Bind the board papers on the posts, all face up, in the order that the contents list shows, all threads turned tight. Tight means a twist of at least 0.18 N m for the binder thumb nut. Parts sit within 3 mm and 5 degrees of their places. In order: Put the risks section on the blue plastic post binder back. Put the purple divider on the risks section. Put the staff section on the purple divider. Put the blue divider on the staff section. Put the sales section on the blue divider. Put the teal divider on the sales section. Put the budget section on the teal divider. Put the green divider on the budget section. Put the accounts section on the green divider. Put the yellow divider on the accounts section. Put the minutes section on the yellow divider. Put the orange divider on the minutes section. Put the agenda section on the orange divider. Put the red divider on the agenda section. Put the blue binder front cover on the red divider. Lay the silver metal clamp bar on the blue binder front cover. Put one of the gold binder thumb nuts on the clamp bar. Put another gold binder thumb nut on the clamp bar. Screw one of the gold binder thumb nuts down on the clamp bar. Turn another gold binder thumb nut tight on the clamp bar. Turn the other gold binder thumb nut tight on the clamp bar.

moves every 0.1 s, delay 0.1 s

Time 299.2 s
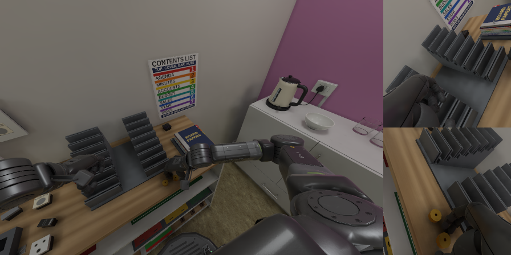C542 R486642321500600499406501535038t515520624i524573625m506573625r490540566l479539560e587591321 L427605302500600500507500400018t517476607i517430608m506457574r490460566l479460559e369564225

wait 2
Rt500506500i500496500m500495500
hold
Rt500506500i500496500m500495500
Rt500505500i500496500m500495500
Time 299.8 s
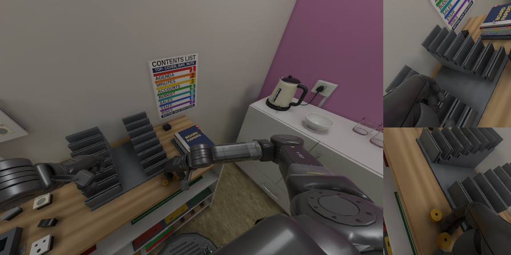C542 R486642321500600500406501535031t515524625i524570625m506569625r490540566l479539560e587591321 L427605302500600500507500400018t517476607i517430608m506457574r490460566l479460559e369564225

Rt500505500i500496500m500495500
Rt500505500i500496500m500495500
Rt500505500i500496501m500499500
Rt500500499i500496501
